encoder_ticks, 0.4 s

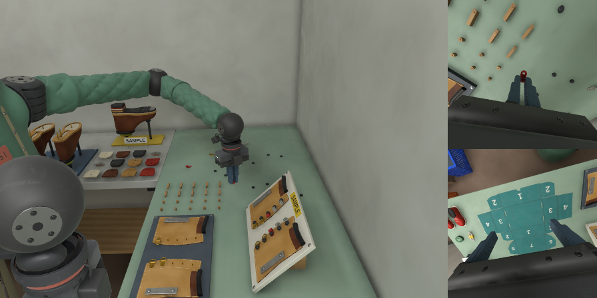R joints 6 105 0 122 106 -87 31, 548 -541 323, 0 0 -100, 0 100 0, 110. L joints 78 55 -89 110 80 -84 -6, 727 276 69, 0 1 -100, 88 48 1, 10. Torso joints 636. Base. Camera 734 -809 707, -3 90 -43, 100 1 -4
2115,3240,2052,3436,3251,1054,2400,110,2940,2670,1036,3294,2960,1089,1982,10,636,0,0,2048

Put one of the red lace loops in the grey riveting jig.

2115,3241,2053,3436,3252,1054,2400,110,2939,2604,1020,3392,2941,1078,2010,0,635,0,0,2048
